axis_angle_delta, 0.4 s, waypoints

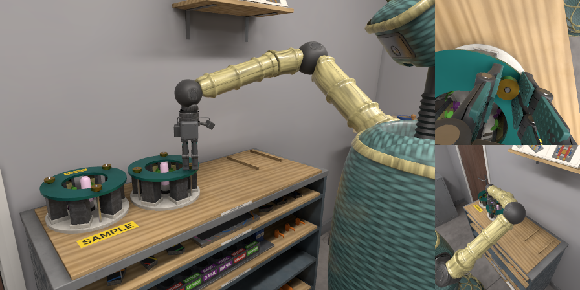R 681 -31 1022, 0 0 -100, -65 76 0, 24. Base. Camera 46 690 1362, 56 -78 -28, -81 -59 0

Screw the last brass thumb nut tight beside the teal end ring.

position: 0.0 0.1 0.0; rotation: 0.00 0.00 -1.00 51.3; gripper: 1.7
base: 0.0 0.0 0.0
